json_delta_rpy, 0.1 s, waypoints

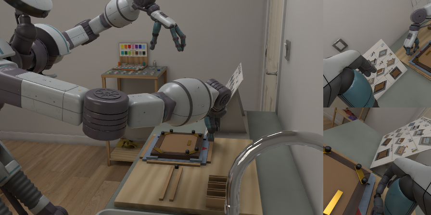R 792 160 50, 0 3 -100, 6 100 3, 1, tips 24 43 132, 28 72 134, 9 56 78. L 553 475 370, 0 0 -100, -97 25 0, 119, tips 21 14 152, 30 -130 154, 6 -130 154. Base. Camera 855 -1153 574, -19 94 -29, 98 19 -2

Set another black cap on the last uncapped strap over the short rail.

{"right": {"position": {"x": -51.9, "y": -47.1, "z": 18.7}, "rotation": {"roll": -0.1, "pitch": 0.4, "yaw": -8.1}, "grip": 0.00, "thumb": {"thumb_x": 1.1, "thumb_y": 5.7, "thumb_z": -2.2}, "index": {"index_x": 0.7, "index_y": -5.1, "index_z": -2.3}, "middle": {"middle_x": 0.0, "middle_y": -0.6, "middle_z": 0.2}}, "left": {"position": {"x": -0.7, "y": -0.5, "z": 0.1}, "rotation": {"roll": 0.1, "pitch": 0.0, "yaw": 0.0}, "index": {"index_x": 0.0, "index_y": 0.1, "index_z": 0.0}, "middle": {"middle_x": 0.0, "middle_y": 0.1, "middle_z": 0.0}}, "base": {"forward": -0.3, "left": 0.1, "turn_left": 0.0}}
